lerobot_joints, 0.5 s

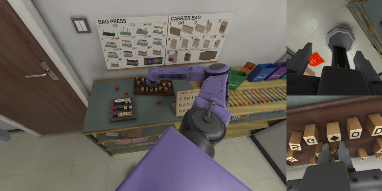R joints 85 85 71 96 -102 -64 -92, 488 -559 47, 30 -30 -91, 71 70 0, 21. L joints 152 41 54 105 99 110 -166, 427 176 406, 0 0 -100, 0 -100 0, 94. Torso joints 776. Head -46 51. Camera 103 -55 686, 44 -45 -78, -72 -69 0
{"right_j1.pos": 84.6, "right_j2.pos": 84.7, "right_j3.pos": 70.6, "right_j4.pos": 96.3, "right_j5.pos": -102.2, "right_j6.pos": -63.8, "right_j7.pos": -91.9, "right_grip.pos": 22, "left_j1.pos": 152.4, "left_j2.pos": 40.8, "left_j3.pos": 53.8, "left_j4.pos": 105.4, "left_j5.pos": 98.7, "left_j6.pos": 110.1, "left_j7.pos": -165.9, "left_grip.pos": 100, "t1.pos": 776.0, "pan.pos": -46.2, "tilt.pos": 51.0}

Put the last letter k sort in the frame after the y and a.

{"right_j1.pos": 89.1, "right_j2.pos": 89.5, "right_j3.pos": 73.2, "right_j4.pos": 109.3, "right_j5.pos": -97.6, "right_j6.pos": -79.1, "right_j7.pos": -77.6, "right_grip.pos": 0, "left_j1.pos": 152.3, "left_j2.pos": 40.8, "left_j3.pos": 53.7, "left_j4.pos": 105.3, "left_j5.pos": 98.6, "left_j6.pos": 110.1, "left_j7.pos": -165.9, "left_grip.pos": 100, "t1.pos": 776.0, "pan.pos": -46.2, "tilt.pos": 51.0}
